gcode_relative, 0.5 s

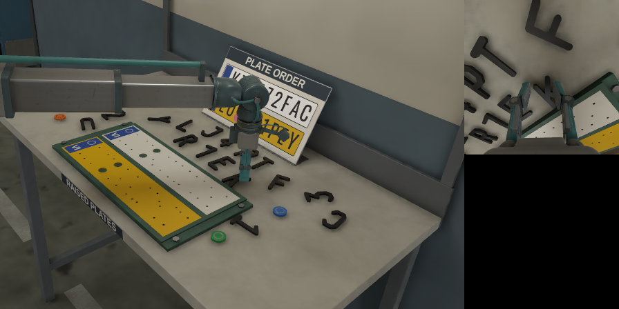R 796 -418 15, 0 0 -100, -69 -73 0, 42. Camera -6 -1157 710, 61 60 -51, 73 -68 7

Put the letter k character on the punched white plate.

G91 G1 X-0.2 Y-0.4 Z-2.3 A0.0 B0.0 C0.0 S2.1
